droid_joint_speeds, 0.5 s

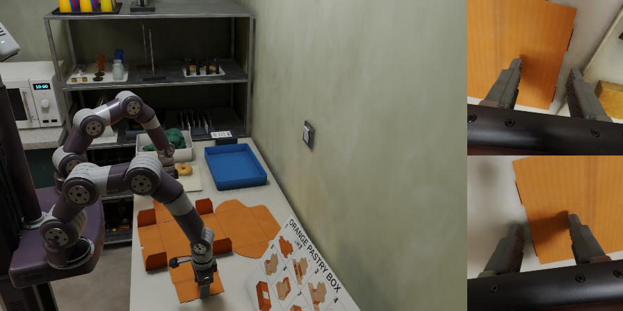R joints 16 31 36 87 12 29 -28, 436 -275 830, -1 11 -99, -2 99 11, 58. L joints 18 35 28 94 13 26 -30, 427 287 830, -1 -11 -99, -1 99 -11, 58. Torso joints 694. Base. Camera 246 -1126 1803, 29 83 -48, 95 -32 2

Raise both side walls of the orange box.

[-0.06, 0.07, 0.03, -0.03, 0.03, -0.06, 0.03, 0.39, -0.07, 0.06, 0.03, -0.03, 0.03, -0.07, 0.03, 0.38, 0.000, 0.000, 0.000, 0.000]
